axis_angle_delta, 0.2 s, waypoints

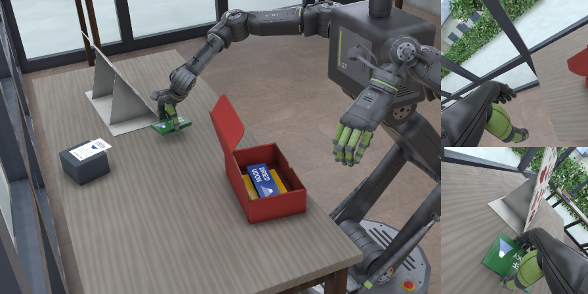R 588 -358 62, -1 0 -100, 26 -97 0, 76, tips 16 2 125, 21 94 127, 4 92 125, -13 92 122, -27 91 109. L 385 421 336, 1 0 -100, -96 -29 -1, 70, tips 15 -4 125, 21 -89 126, 4 -90 126, -12 -89 121, -27 -92 108. Base. Camera 977 1218 975, -29 -79 -54, -92 38 -7

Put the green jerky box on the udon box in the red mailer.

right position: -1.9 0.8 2.0; rotation: -0.02 -0.28 0.96 0.6; gripper: 6.1; thumb: -0.2 1.2 0.0; index: 0.0 0.1 0.0; middle: 0.0 -0.8 -0.1; ring: 0.0 -0.2 0.0; little: 0.0 0.0 0.0
left position: 0.0 0.0 0.1; rotation: 0.41 -0.21 -0.89 0.9; gripper: 7.1; thumb: -0.1 0.1 0.0; index: 0.0 -0.1 0.0; middle: 0.0 0.0 0.0; ring: 0.0 0.0 0.0; little: 0.0 0.0 0.0
base: 0.0 0.0 0.0
